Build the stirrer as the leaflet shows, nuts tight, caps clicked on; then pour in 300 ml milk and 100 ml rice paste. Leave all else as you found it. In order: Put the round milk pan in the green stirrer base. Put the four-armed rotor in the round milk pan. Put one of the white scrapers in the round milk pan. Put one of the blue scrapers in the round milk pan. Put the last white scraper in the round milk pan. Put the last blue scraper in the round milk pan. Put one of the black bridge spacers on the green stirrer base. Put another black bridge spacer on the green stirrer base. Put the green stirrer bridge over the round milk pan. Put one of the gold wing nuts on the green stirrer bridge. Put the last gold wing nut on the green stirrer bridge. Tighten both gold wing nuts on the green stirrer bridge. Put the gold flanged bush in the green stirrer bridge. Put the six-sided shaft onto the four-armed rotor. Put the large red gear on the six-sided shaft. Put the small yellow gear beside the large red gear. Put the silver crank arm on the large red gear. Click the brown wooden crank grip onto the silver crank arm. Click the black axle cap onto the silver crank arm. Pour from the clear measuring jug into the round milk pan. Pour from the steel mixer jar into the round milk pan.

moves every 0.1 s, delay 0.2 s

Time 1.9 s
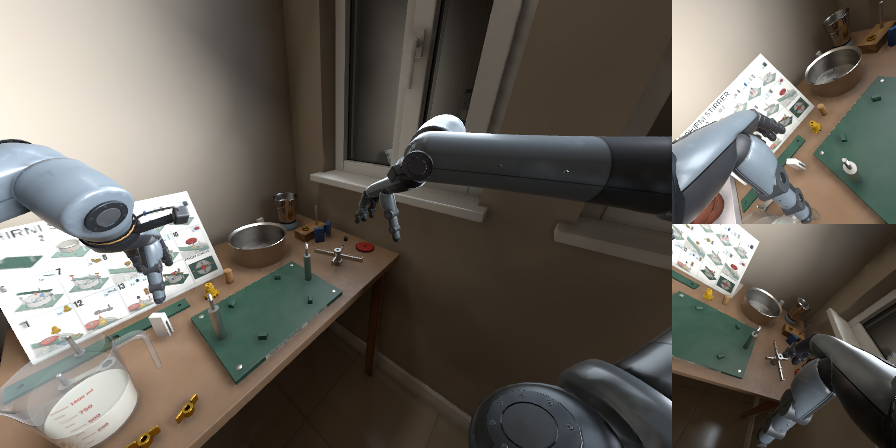C525 R524558370500600500445500584096t517487622i529606624m506607625r482607621e598518283 L413572339500600500555500417096t517513622i529394623m506393625r482393621e386535239 E467526

hold
E510507
E536524
E568546
E592563
E597567
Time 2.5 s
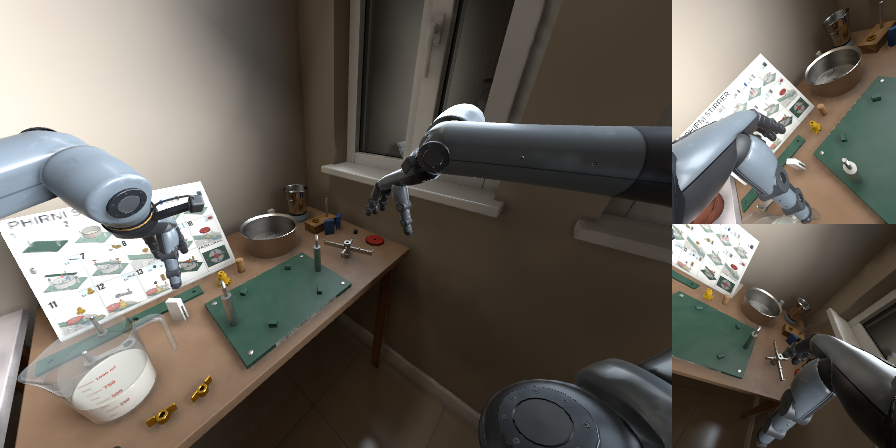C530 R541557366500600500456500590096t517487622i529606624m506607625r482607621e604516271 L427570349500600500545500411096t517513622i529394623m506393625r482393621e388533253 E474531

E581556
hold
hold
hold
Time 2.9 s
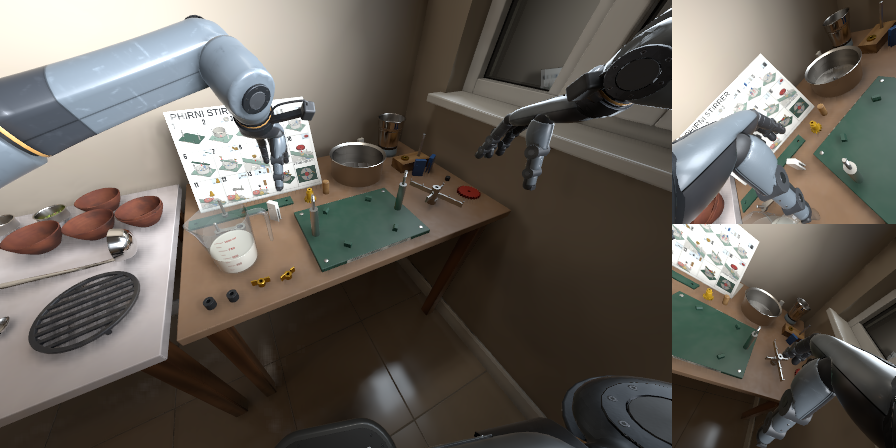C543 R584552347500600500488500599096t517487622i529606624m506607625r482607621e612511236 L471566369500600500513500401096t517513622i529394623m506393625r482393621e403529290 E493544

hold
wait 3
R500499500 L500499500
R500497500 L500497500
R500493500e500493500 L500493500e500493500
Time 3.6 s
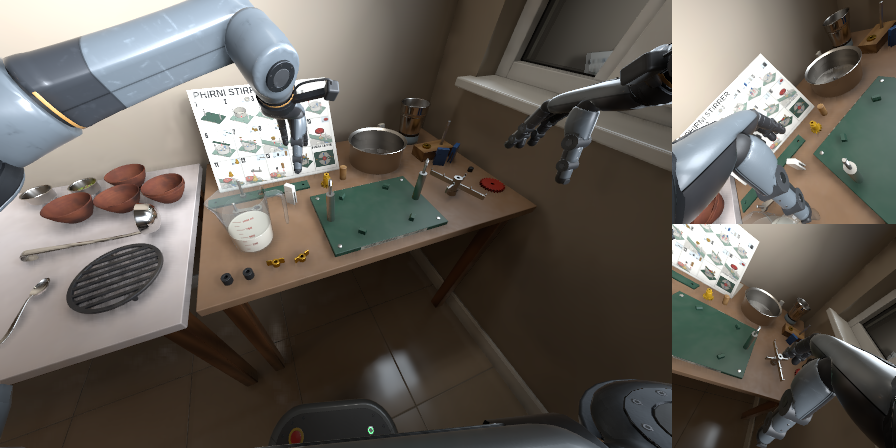C545 R589551343500600500493500600096t517487622i529606624m506607625r482607621e612511231 L478565370500600500508500400096t517513622i529394623m506393625r482393621e405528295 E496546

R500489500e500487500 L500489500e500488500
R500485499e500483500 L500485499e500484500
R500482499e500481500 L500482499e500481500
R500477500e500479500 L500477500e500478500
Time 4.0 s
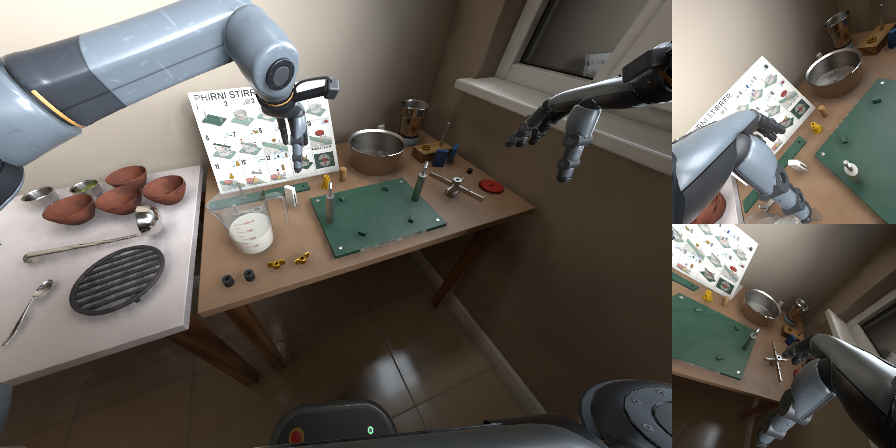C545 R590551343500600500493500600096t517487622i529606624m506607625r482607621e612510231 L478565370500600500508500400096t517513622i529394623m506393625r482393621e406527295 E496546

R500474500e500479501 L500474500e501478500
R499475500e500480501 L500475500e501478500
R499479500e500481500 L500479500e500480500
R500481500e500481500 L500480500e500481500
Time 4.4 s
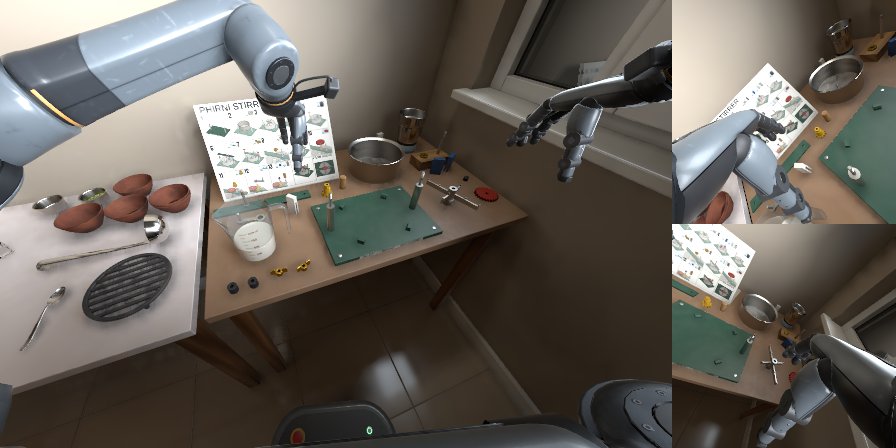C545 R590550343500600500493500600096t517487622i529606624m506607625r482607621e612511231 L478564370500600500508500400096t517513622i529394623m506393625r482393621e406528295 E496546

R500482500e500480500 L500481500e500481500
R500481500e500480500 L500481500e500480500
R500479500e500480500 L500479500e500480500
R500479500e500481500 L499479500e500480500
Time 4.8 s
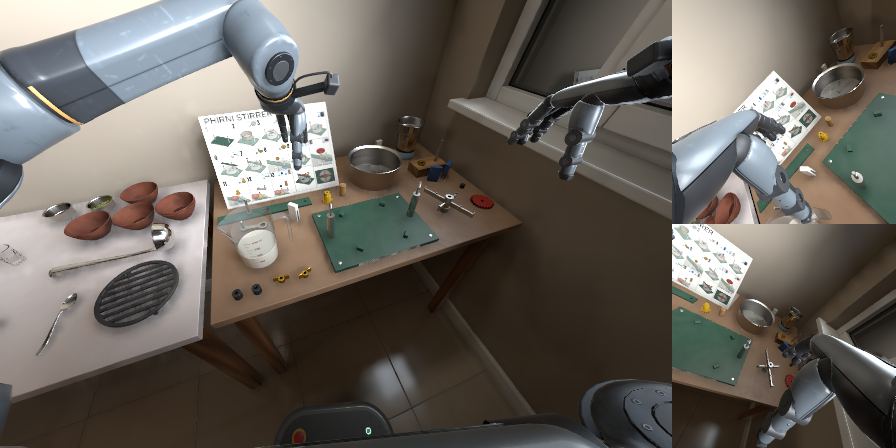C545 R589550343500600500493500600096t517487622i529606624m506607625r482607621e612510231 L478563370500600500508500400096t517513622i529394623m506393625r482393621e406526295 E496546

R500480500e500481500 L500481500e500481500
R500481500e500481500 L500481500e500481500
R500481500e500481500 L500481500e500481500
R500481499e500481500 L500481499e499481500
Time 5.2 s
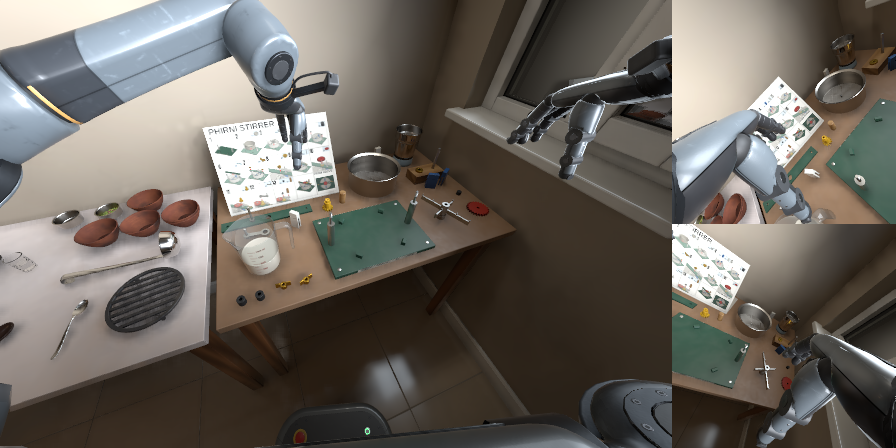C545 R589549343500600500493500600096t517487622i529606624m506607625r482607621e612511231 L478563370500600500508500400096t517513622i529394623m506393625r482393621e406527295 E496546

R500481499e500480499 L500481499e499480500
R500479500e500479500 L500479500e500479500
R500479500e500479500 L500479500e500479500
R500479500e500479500 L500479500e500479500
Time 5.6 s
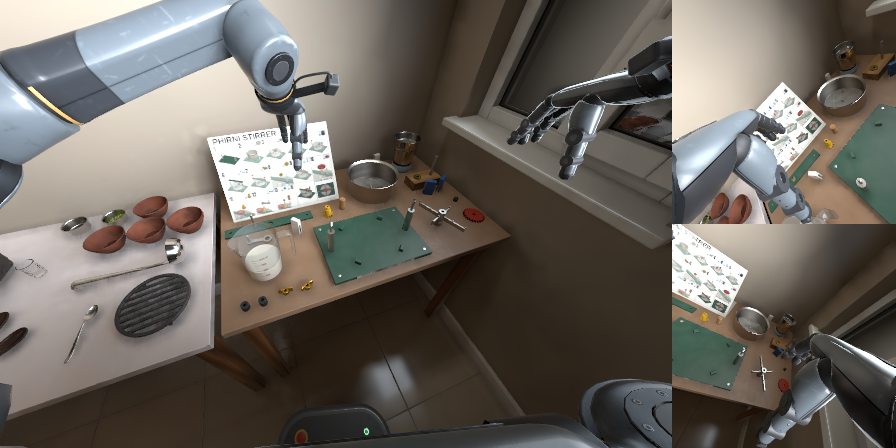C545 R590550343500600500493500600096t517487622i529606624m506607625r482607621e612510231 L478563370500600500508500400096t517513622i529394623m506393625r482393621e406526295 E496546

R500480500e500479500 L500480500e500480500
R500480500e500480500 L500480500e500480500
R499481500e500480500 L500481500e500480500
R499481500e500480500 L500480500e500480500
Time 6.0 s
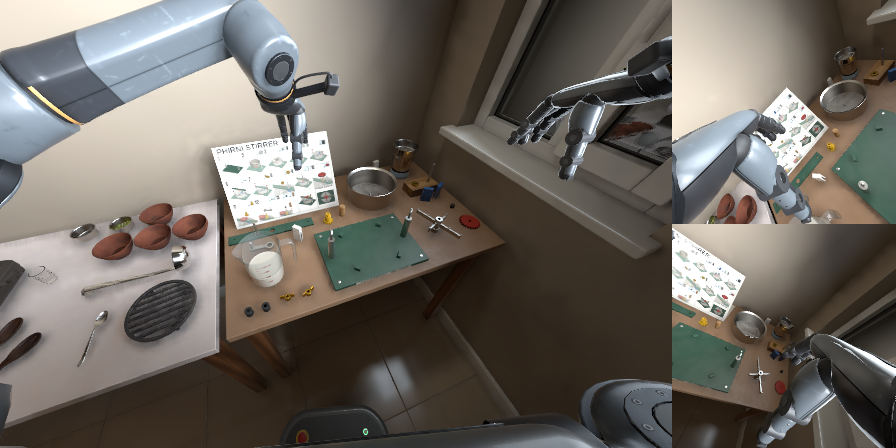C545 R590550343500600500493500600096t517487622i529606624m506607625r482607621e612510231 L478563370500600500508500400096t517513622i529394623m506393625r482393621e406526295 E496546

R500480500e500480500 L499480500e499480500
R500479499e500480500 L499479500e500480500
R500479499e500480500 L500480499e500480500
R500480500e500480500 L500480499e500480500
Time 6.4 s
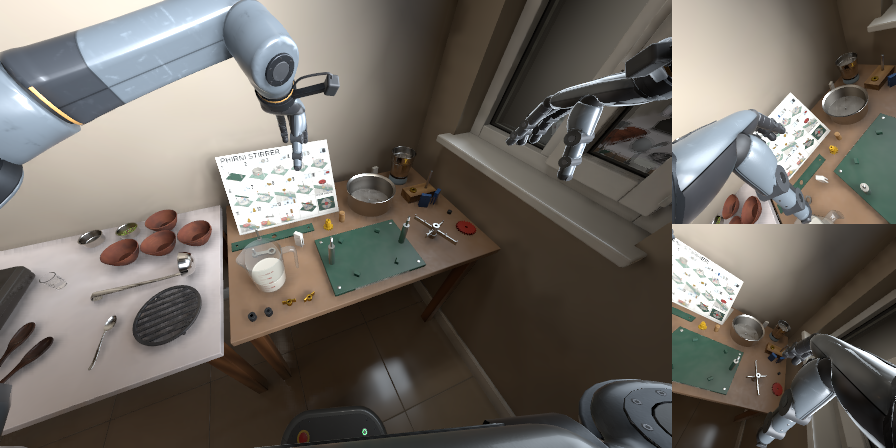C545 R589550343500600500493500600096t517487622i529606623m506607625r482607621e612511231 L478563370500600500508500400096t517513622i529394623m506393625r482393621e406528295 E496546

R500480500e500480500 L500480500e500480500
R500480500e500480500 L500480500e500480500
R500481500e500480500 L500481500e500480500
R500484500e499479499 L500484500e500481500
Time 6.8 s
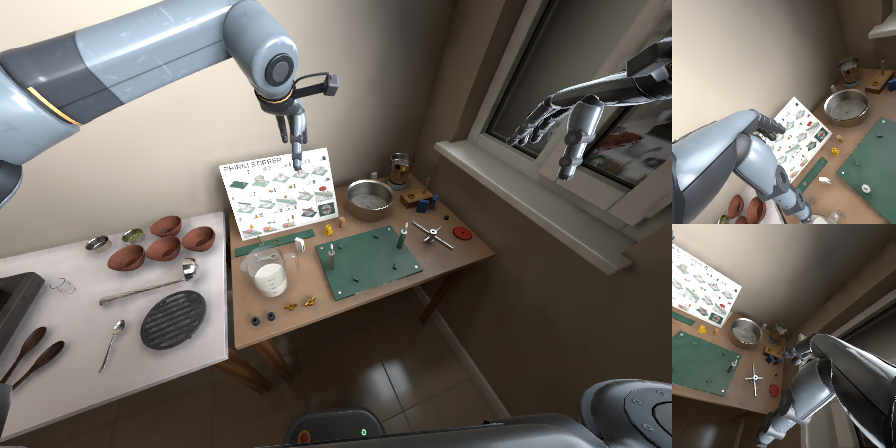C545 R589550343500600500493500600096t517487622i529606624m506607625r482607621e612510231 L477563370500600500508500400096t517513622i529394623m506393625r482393621e406526295 E496546

R500488500e499481499 L500488500e499484500
R500492500e500488499 L500492500e499490500
hold
L500499500
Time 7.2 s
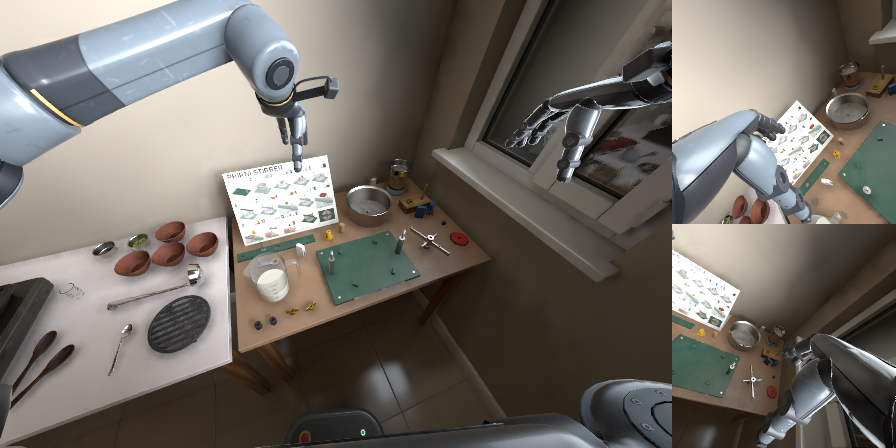C545 R589551343500600500493500600096t517487622i529606623m506607625r482607621e612511231 L478565370500600500508500400096t517513622i529394623m506393625r482393621e406528295 E496546

R500499500
hold
hold
hold
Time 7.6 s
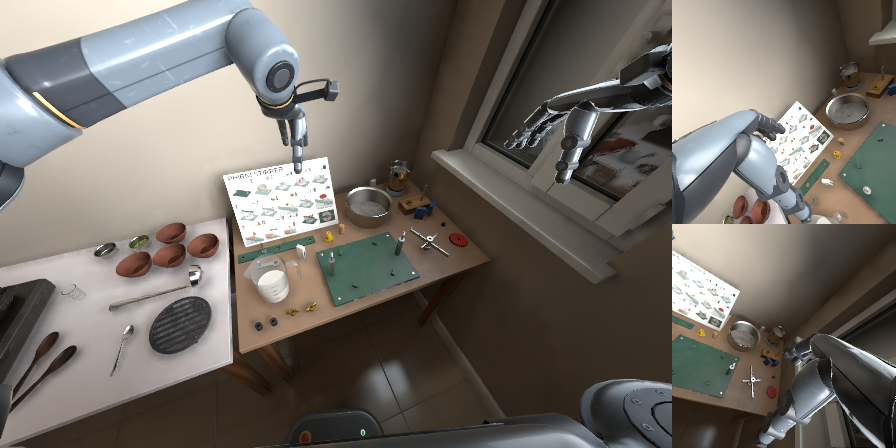C545 R589551343500600500493500600096t517487622i529606624m506607625r482607621e612511231 L478565370500600500508500400096t517513622i529394623m506393625r482393621e405528295 E496546

R500501500
R499504502499499499500
R498508505499498498500
R497512508498497498500
R495517510497496498500
R493523512497495497500e511513521
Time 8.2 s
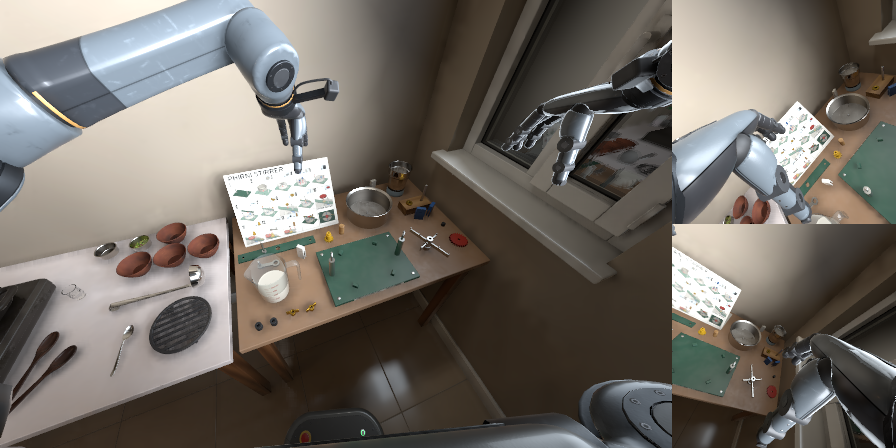C545 R589553344502600499492501600096t517487622i529606623m506607625r482607621e612511233 L478565370500600500508501400096t517513622i529394623m506393625r482393621e405528295 E496546

R491527513497494496500e513517524
R489531514497493496500e513520527
R487534516497492496500
R485538516498492496500
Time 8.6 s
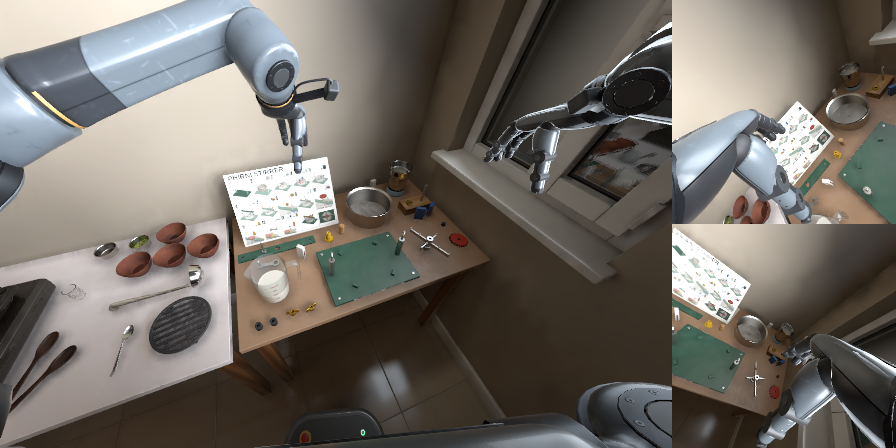C545 R586564350507600494483507598096t517487622i529606623m506607625r482607621e618519245 L478565370500600501508501400096t517513622i529394623m506393625r482393621e405528295 E496546

R482540516498492497500
R479543515499492498500
R477544513500492498500e505544529
R474545511500492499500e503552527
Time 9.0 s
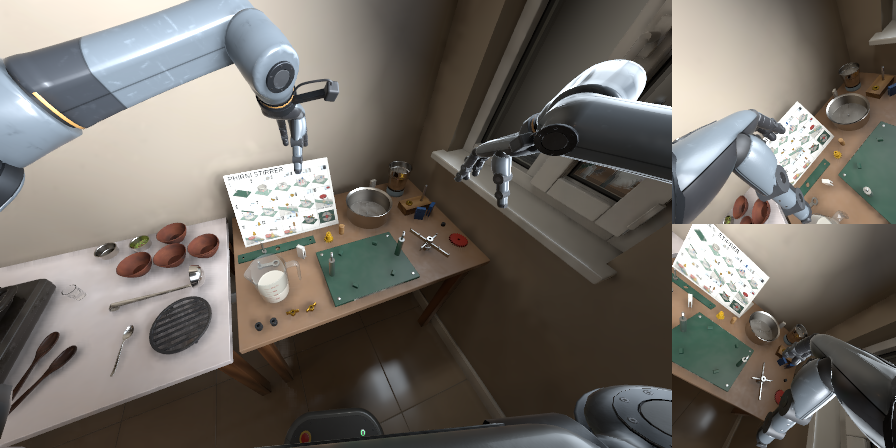C545 R579581356513599491472512595096t517487622i529606623m506607625r482607621e622533259 L478565370500600500508501400096t517513622i529394623m506393625r482393621e405528295 E496546

R473544509501494500500e499553524 Le500500500
R470544507502495501500e495554519
R469542504502496501500e491556515
R469540502502497502500e487557511
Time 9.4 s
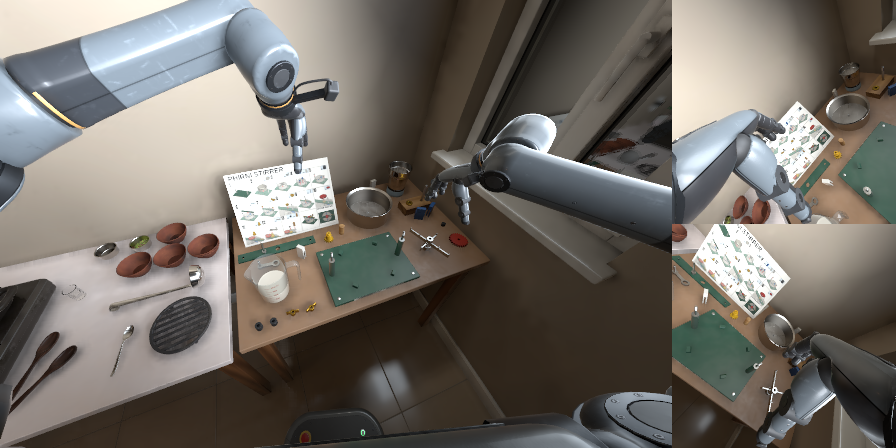C545 R569599361515599492463513592096t517487622i529606623m506607625r482607621e623550268 L478565370500600500508501400096t517513622i529394623m506393625r482393621e405528295 E496546

R469537500503499503500e483557506
R470534498503500503500e480556501
R471530496503501503500e477553497
R473527494502503504500e475550493
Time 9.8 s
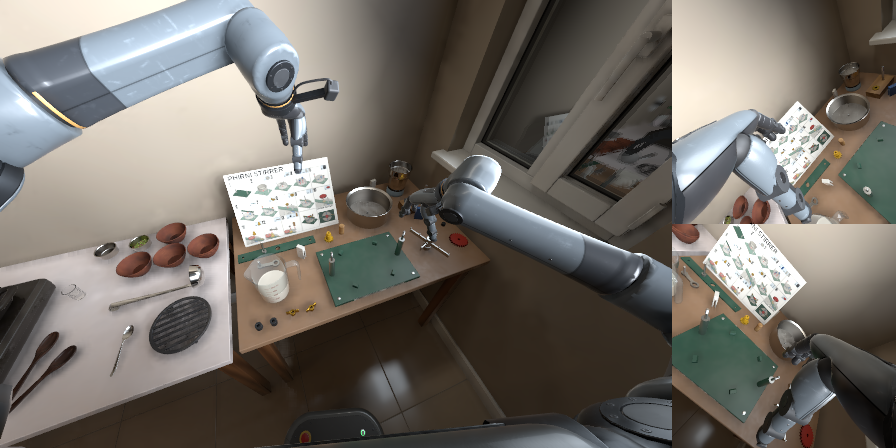C545 R556616362512599496459509591096t517487622i529606623m506607625r482607621e617575273 L478565370500600500508500400096t517513622i529394623m506393625r482393621e405528295 E496546

R476524494502504504500e473545490
R479521493502505503500e473540488
R481518493502505503500e473535487
R483515493501505503500e474530487
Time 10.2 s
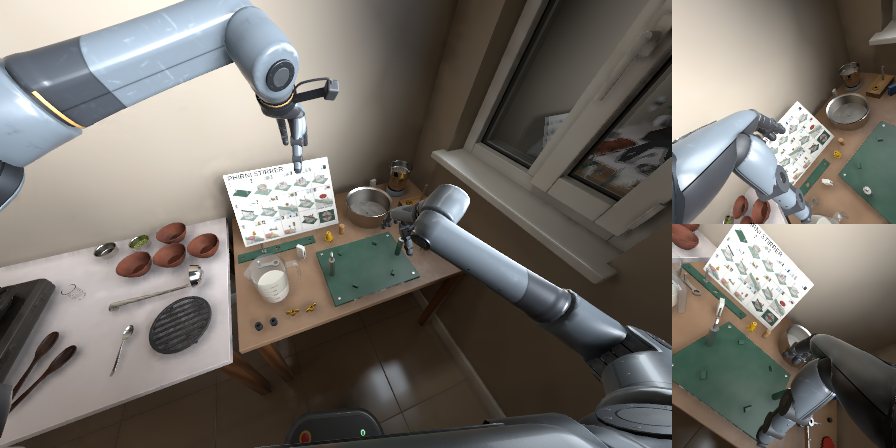C545 R543630360506600499463503593096t517487622i529606623m506607625r482607621e604601269 L478565370500600500508500400096t517513622i529394623m506393625r482393621e406528295 E496546

R486512493501505503500e475525487
R488510493501505502500e478521488
R491508494500504502500e482516490
R494505496500504501500e485511493
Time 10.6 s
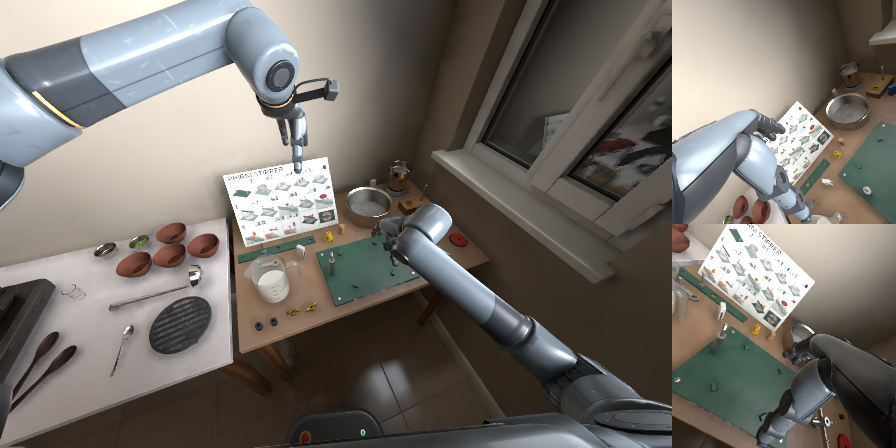C545 R536636357502600500470500595096t517487622i529606623m506607625r482607621e593612263 L478565370500600500508500400096t517513622i529394623m506393625r482393621e406528295 E496546

R496504497500503501500e489508494
R497502498e493505497
R499501499
hold
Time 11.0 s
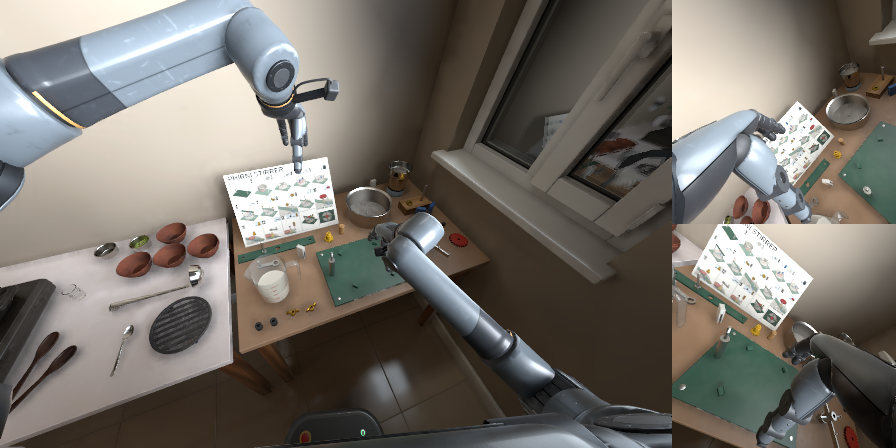C545 R533638355500600500475500597096t517487622i529606623m506607625r482607621e588616260 L478565370500600500508500400096t517513622i529394623m506393625r482393621e406528295 E496546

hold
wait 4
L502501500500500498500
L506503499500499495500
L510505499499498492500e498501499
